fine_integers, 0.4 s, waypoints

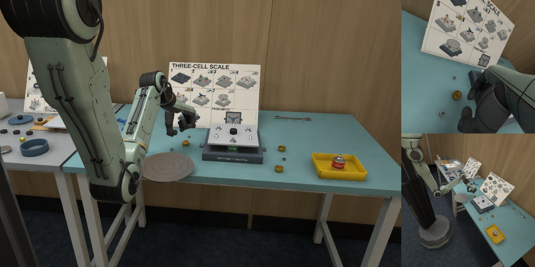R 465 348 924, 1 0 -100, 95 30 1, 8, tips 22 36 128, 24 74 130, 8 53 89, -13 48 80. Base. Camera 19 -536 1405, 47 77 -44, 86 -52 0
46455,34824,92414,18557,25232,138,823,2245,3574,12803,2410,7359,12953,795,5255,8918,-1323,4816,7966,0,0,0

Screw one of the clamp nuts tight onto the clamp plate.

44468,35776,88848,18706,25259,-23,888,2229,3597,12870,2355,7671,13037,795,5255,9018,-1323,4812,7926,-5,-2,-2
